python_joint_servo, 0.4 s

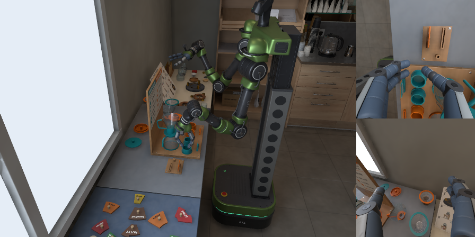R joints 23 22 127 82 -103 71, 597 -219 397, 85 40 -34, 42 -91 0, 126, tips 0 -75 146, 12 74 147, -12 74 147. L joints 31 3 128 15 -101 150, 416 413 130, -12 10 -99, 99 -6 -13, 23, tips 0 21 145, 12 -20 147, -12 -20 147. Torso joints 573. Base. Camera 248 1663 1075, 14 -84 -52, -99 -16 -1
right.servo_j([0.403, 0.382, 2.216, 1.428, -1.793, 1.239])
right.gripper.move(0.126)
right.move_thumb(0.000, -0.075, 0.146)
right.move_index(0.012, 0.074, 0.147)
right.move_middle(-0.012, 0.074, 0.147)
left.servo_j([0.540, 0.053, 2.241, 0.255, -1.762, 2.625])
left.gripper.move(0.023)
left.move_thumb(0.000, 0.021, 0.145)
left.move_index(0.012, -0.020, 0.147)
left.move_middle(-0.012, -0.020, 0.147)
torso.move(0.573)
base.move(0.000, 0.000, 0.000)

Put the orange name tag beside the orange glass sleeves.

right.servo_j([0.404, 0.382, 2.217, 1.429, -1.793, 1.241])
left.servo_j([0.714, 0.117, 2.017, 0.426, -1.576, 2.560])
left.move_thumb(0.000, 0.020, 0.145)
